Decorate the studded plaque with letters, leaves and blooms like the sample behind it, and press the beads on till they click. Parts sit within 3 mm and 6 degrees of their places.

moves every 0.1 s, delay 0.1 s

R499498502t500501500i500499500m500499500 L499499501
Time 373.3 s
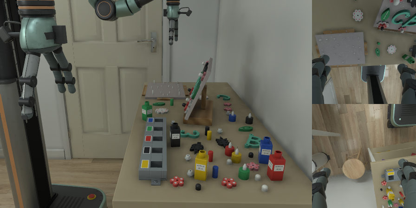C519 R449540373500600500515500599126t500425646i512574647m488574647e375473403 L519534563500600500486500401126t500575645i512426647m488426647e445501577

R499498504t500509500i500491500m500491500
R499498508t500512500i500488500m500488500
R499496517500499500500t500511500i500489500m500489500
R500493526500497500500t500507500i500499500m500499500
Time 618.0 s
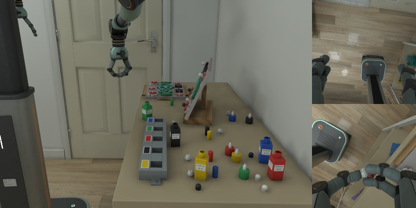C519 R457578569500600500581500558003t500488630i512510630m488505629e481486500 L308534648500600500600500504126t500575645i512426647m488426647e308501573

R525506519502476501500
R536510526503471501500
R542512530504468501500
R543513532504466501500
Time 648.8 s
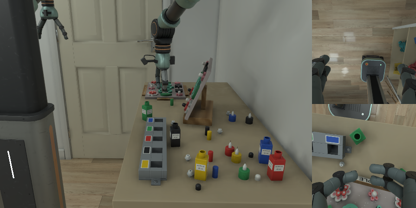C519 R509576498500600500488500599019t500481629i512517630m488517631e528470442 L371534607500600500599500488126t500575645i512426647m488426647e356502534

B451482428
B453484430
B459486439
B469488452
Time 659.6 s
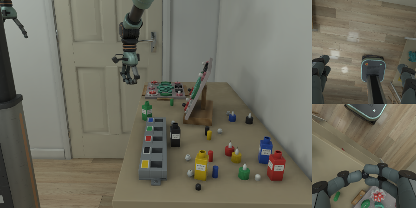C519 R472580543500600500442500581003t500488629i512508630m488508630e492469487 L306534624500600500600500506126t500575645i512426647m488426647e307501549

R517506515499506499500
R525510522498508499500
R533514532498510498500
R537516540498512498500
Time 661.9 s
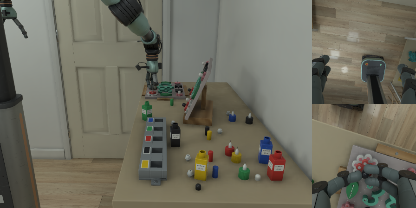C519 R496596573500600499469501595003t500488629i512508630m488508630e473500507 L305534624500600500600500506126t500575645i512426647m488426647e307501549

R499504498
R499505499
hold
Rt500502499m500498499
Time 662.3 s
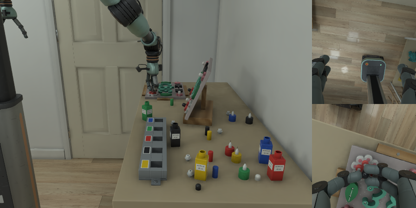C519 R496598573500600500469500595003t500488629i512508630m488508630e472500507 L305534624500600500600500506126t500575645i512426647m488426647e307501549

hold
hold
Rt500502499i500499499
Rt500499500i500503500m500502500
Rt500495500i500507500m500507500
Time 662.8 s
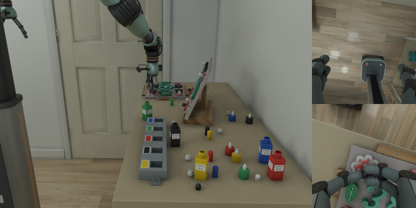C519 R496598573500600500469500595003t500488629i512508630m488508630e472501507 L305534624500600500600500506126t500575645i512426647m488426647e307501549

Rt500494500i500508500m500508500
Ri500508500m500507500
Ri500504500m500503500
hold
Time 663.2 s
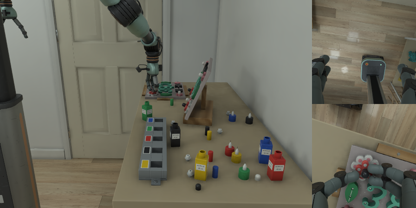C519 R496598573500600500469500595016t500483629i512515630m488515630e472501507 L305534624500600500600500506126t500575645i512426647m488426647e307501549

hold
R499497499
R499493499
R498490500
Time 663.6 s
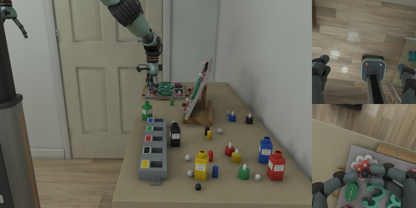C519 R496597573500600500469500595018t500482629i512517630m488516630e472501507 L305534624500600500600500506126t500575645i512426647m488426647e307501549

R498490503
R497491506
R496494509
R496498509
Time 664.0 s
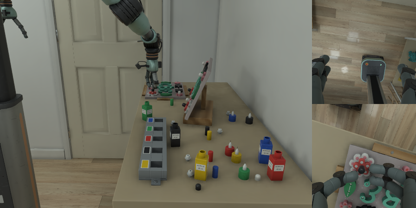C519 R496594575500600500469500595018t500482629i512517630m488516630e473499507 L305534624500600500600500506126t500575645i512426647m488426647e307501549

R496500507
R498502503
R499505500
R499508499
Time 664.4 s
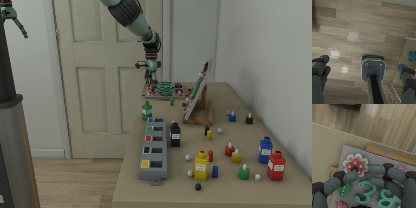C519 R495595578500600500469500595018t500482629i512517630m488516630e472501510 L305534624500600500600500506126t500575645i512426647m488426647e307501549

R498509498t500500501
R498512499t500499503
R499514500
R499514501t500498506
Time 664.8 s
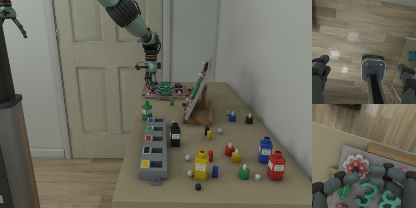C519 R495596577501600499469501595016t500484624i512517630m488516630e470502512 L305534623500600500600500506126t500575645i512426647m488426647e307501549

R499514501t500497507
R499510501t500497508
R499504501t500496510
R499498501t500495510
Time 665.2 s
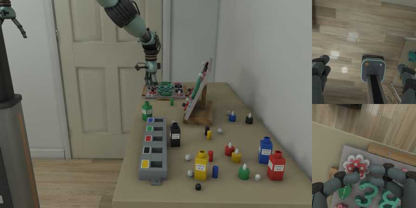C519 R495596577501600499469502595016t500484624i512517630m488516630e469502513 L304534623500600500600500506126t500575645i512426647m488426647e307501549

R499492500t500495510
R499491499t500496508
R499494498t500497505
Rt500499501
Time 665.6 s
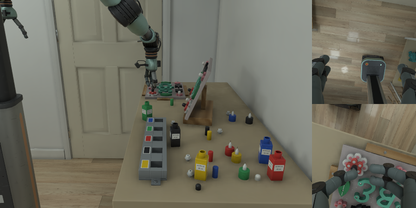C519 R495594578500600499469501595020t500480635i512517630m488516630e472501510 L305534624500600499600500506126t500575645i512426647m488426647e307501549

hold
Rt500500498
Rt500501496
R500498499t500501495m500501500
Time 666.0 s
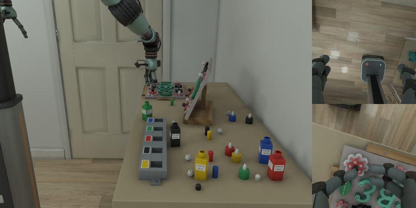C519 R495593578500600500469500595020t500480634i512517630m488516630e472500509 L305534624500600500600500506126t500575645i512426647m488426647e307501549

R499496499t500501496
R497493496500499500500
R492491490500497500500
R486491483501496500500
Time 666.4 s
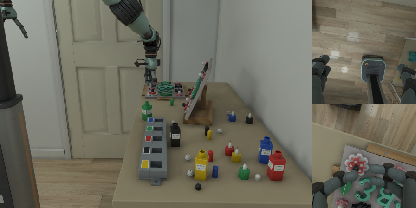C519 R494592577500600500468500595019t500481630i512517630m488517630e473500508 L305534624500600500600500506126t500575645i512426647m488426647e307501549

R479489475501495500500
R473486468500494500500
R467484463500493500500
R464484460500492501500
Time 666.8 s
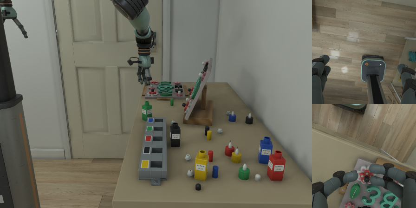C519 R485587566501600500461500592019t500481630i512517630m488517630e478494497 L305534624500600500600500506126t500575645i512426647m488426647e307501549

R466487464500493501500
R472489471499494501500
R480492480499495500500
R488495488500496500500
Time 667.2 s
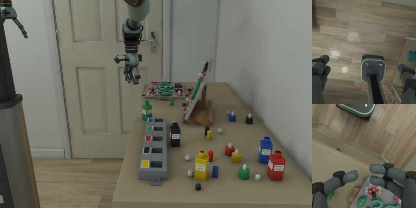C519 R472582553500600500452500588019t500481630i512517630m488517630e485483486 L305534624500600500600500506126t500575645i512426647m488426647e307501549

R494497494
hold
hold
hold
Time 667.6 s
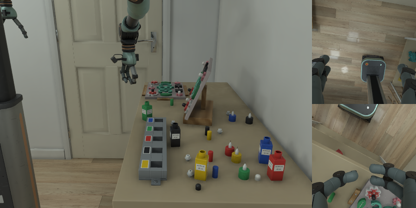C519 R470582551500600500450500586019t500481630i512517630m488517630e486481485 L305534624500600500600500506126t500575645i512426647m488426647e307501549

B498498497
B493493489
B484485477
B475477464
B466470452
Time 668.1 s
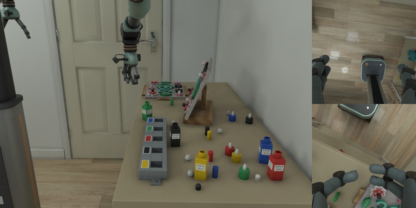C519 R474581546501600500452500588019t500481630i512517630m488517630e489481478 L311535624500600499600500503126t500575645i512426647m488426647e312501548

R505501494 B460465442
B454460434
B451457429
B448455425
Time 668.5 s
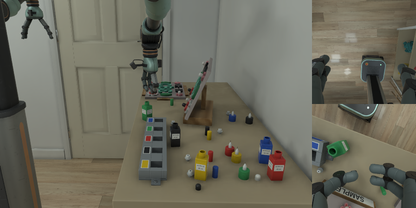C519 R502582504500600500469500595019t500481630i512517630m488517630e504480430 L356534611500600500599500484126t500575645i512426647m488426647e346501535

B448456425
B448456426
B451458431
B455461435
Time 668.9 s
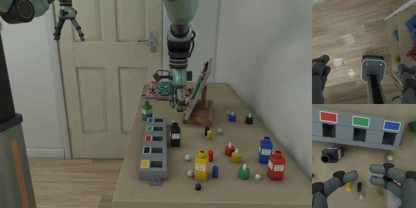C519 R520582459500600500488500599019t500481630i512517630m488517630e508481392 L398534591499600500594500466126t500575645i512426647m488426647e369501522

B461467444
B468472453
B476478464
B485486476
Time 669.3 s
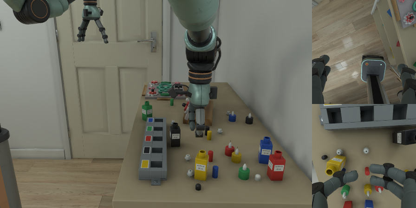C519 R529582416500600501505499600019t500481630i512517630m488517630e505481352 L430533566499600500587501451126t500575645i512426647m488426647e390501504

B493494489
hold
hold
hold
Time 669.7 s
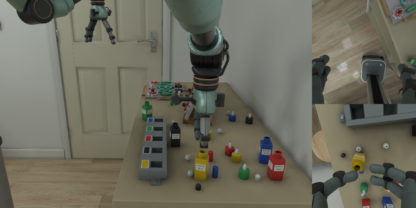C519 R530582405500600501509499600019t500481630i512517630m488517630e504481342 L438534560500600500585500447126t500575645i512426647m488426647e395501499

hold
hold
hold
hold
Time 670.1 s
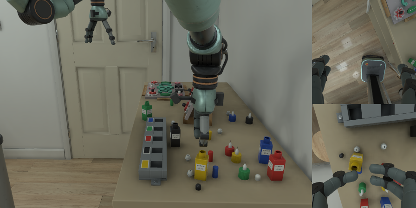C519 R530582406500600500509500600019t500481630i512517630m488517630e504481343 L437534561500600500585500447126t500575645i512426647m488426647e395501498

hold
hold
R502500500500501500500
R508502498500503500500 L499499499
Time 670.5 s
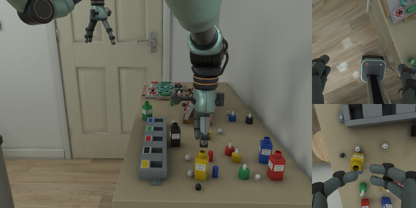C519 R530582405500600500509500600019t500481630i512517630m488517630e504481343 L437534560500600500585500447126t500575645i512426647m488426647e395501498

R517505496500505500500
R525508494500506500500
R536510493500507500500
R543510492500508499500
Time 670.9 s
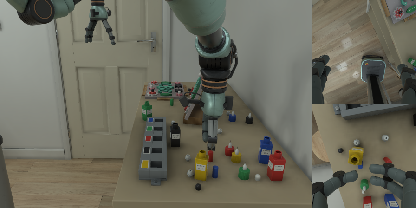C519 R536584404500600500515500599019t500481630i512517630m488517630e505483345 L438534560500600500585500447126t500575645i512426647m488426647e395501498

R548509491500508499500
R546507490500508500500
R540504490500507500500
R530502492500506499500 L498499499
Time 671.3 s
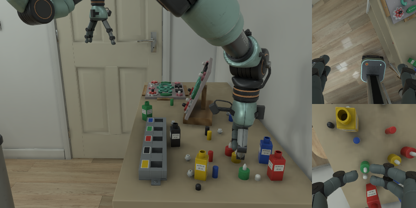C519 R555588401500600500526500597019t500481630i512517630m488517630e507488352 L438534560500600500585500447126t500575645i512426647m488426647e395501498

R518501494
R511499496500502499500
hold
hold
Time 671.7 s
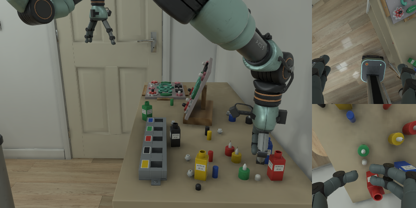C519 R565589398500600500532500595019t500481630i512517630m488517630e509490357 L438534560500600500585500447126t500575645i512426647m488426647e395501498

hold
R499503499
R500508499
R499513499
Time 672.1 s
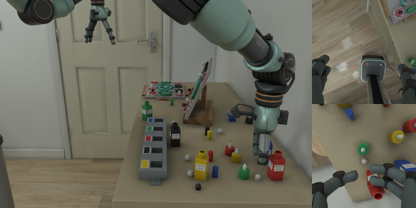C519 R566590398500600500532500595019t500481630i512517630m488517630e509491358 L437534560500600500585500447126t500575645i512426647m488426647e395501498

R499516500
R499520500
R499522500
R498521499
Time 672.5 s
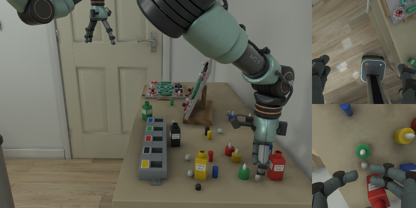C519 R566598398500600500532500595019t500481630i512517630m488517630e507496363 L437534560500600500585500447126t500575645i512426647m488426647e395501498

R498518499
R499512500
R499507500
hold
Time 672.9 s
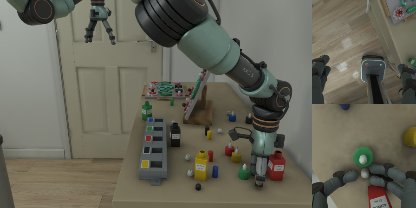C519 R566605398500600500532500595019t500481630i512517630m488517630e506501370 L438534560500600500585500447126t500575645i512426647m488426647e395501498

hold
R498499499
hold
Rt500504500i500496500m500496500
Rt500505500i500495500m500495500
hold
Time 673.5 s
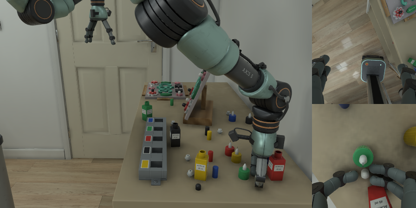C519 R566606398500600500532500595018t500482629i512517630m488517630e506501370 L437534560500600500585500447126t500575645i512426647m488426647e395501498

Rt500503500i500495500m500495500
Rt500503500i500495500m500495500
Rt500503500m500495500
Rt500499500i500501500m500495500
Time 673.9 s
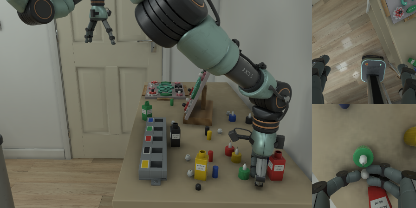C519 R566606398500600500532500595007t500487629i512511630m488511630e506501370 L437534560500600500585500447126t500575645i512426647m488426647e395501498

Rt500498500i500501500m500498500
Rt500501499i500498499
Rt500504498i500496498m500499498
R499498500t500503499i500497499m500500499
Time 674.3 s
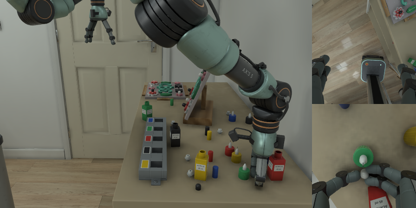C519 R566606398500600500532500595006t500486629i512510630m488508631e506501370 L437534560500600500585500447126t500575645i512426647m488426647e395501498

R499495500m500499499
R499490500
R499483499t500502499
R499475499t500503499m500498499
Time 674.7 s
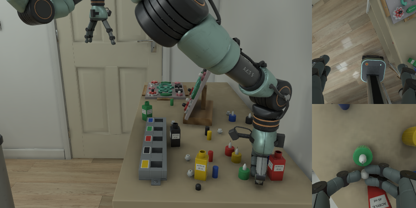C519 R566604398500600500532500595005t500487629i512509630m488508630e506500369 L438534560500600500585500447126t500575645i512426647m488426647e395501498

R499471499i500497499
R498471500
R496476501
R493481502
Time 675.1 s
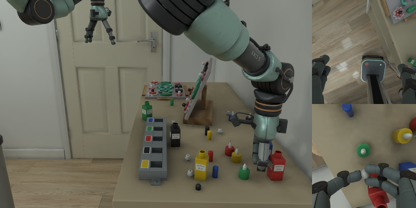C519 R566594398501600500532500595004t500488629i512509630m488508630e508494360 L437534560500600500585500447126t500575645i512426647m488426647e395501498

R484486504
R474489506
R460490509500499500500i500497498
R449489511
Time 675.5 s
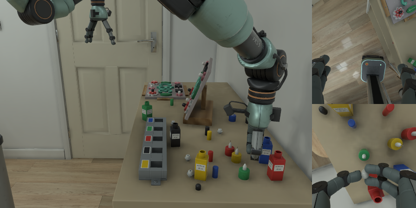C519 R560588399500600500532500595004t500488629i512509630m488508630e509488353 L438534560500600500585500447126t500575645i512426647m488426647e395501498

R441488513t500503498i500496498m500498499
R439487513
R441486513m500497499
R444486512
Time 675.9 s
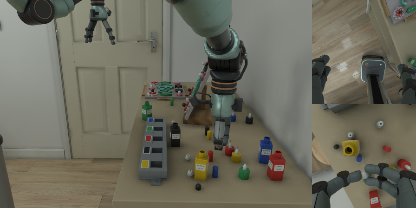C519 R535583405501600500531500595004t500488629i512509630m488508630e504482344 L437534560500600500585500447126t500575645i512426647m488426647e395501498

R451486510500499501500
R461487507
R473490505
R484494503
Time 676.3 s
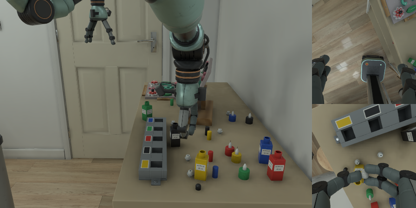C519 R518578409501600500530500595003t500488629i512509630m488508630e499483340 L437534560500600500585500447126t500575645i512426647m488426647e395501498

R492497501
hold
hold
hold
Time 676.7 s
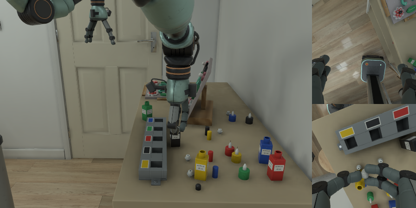C519 R514577410500600500530500595003t500488628i512509630m488508630e497484340 L438534560500600500585500447126t500575645i512426647m488426647e395501498

hold
hold
B503502502
B509505505
B517508508
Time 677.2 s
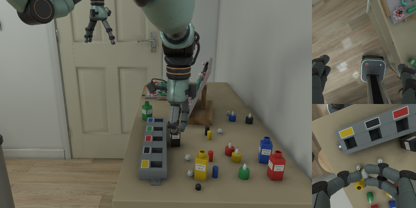C519 R514577411500600500530500595003t500488628i512509630m488508630e497484340 L437534561500600500585500447126t500575645i512426647m488426647e395501499

B525512511
B531516515
B537519519
B543522522
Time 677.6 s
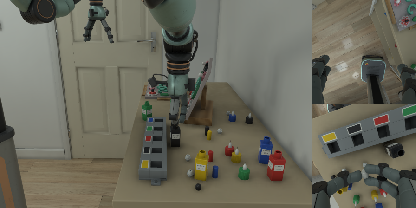C519 R515577427500600500527500596003t500488628i512509630m488508630e500485354 L433534574500600500587500450126t500575645i512426647m488426647e393501509

B548525524
B552528525
B556530528
B561532531
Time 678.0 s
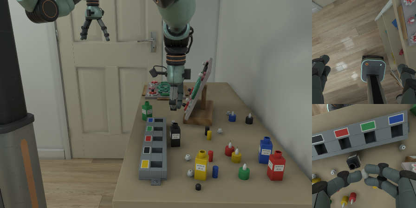C519 R515577458500600500520500598003t500488628i512509630m488508630e505485382 L423534599500600500590500457126t500575645i512426647m488426647e388501529

B561533531
B564534532
B565535533
B567535534
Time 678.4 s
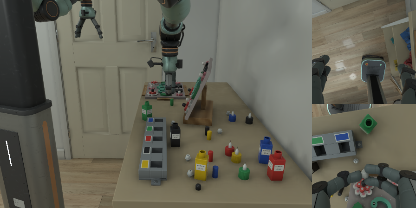C519 R512577503500600500509500600003t500488628i512509630m488508630e510484431 L405534634500600500594500466126t500575645i512426647m488426647e377501564

Rt500502500i500495497m500498499 B567536534
B566535533
B563534532
Rt500504498i500498499 B561532531
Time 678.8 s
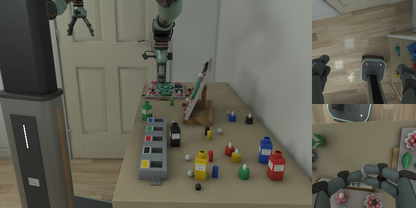C519 R505577539500600500501500600002t500488629i512507629m488507630e509484462 L388534661500600499597500474126t500575645i512426647m488426647e367501585

Rm500497499 B559532530
B554529527
Ri500498500 B550526525
B545523523
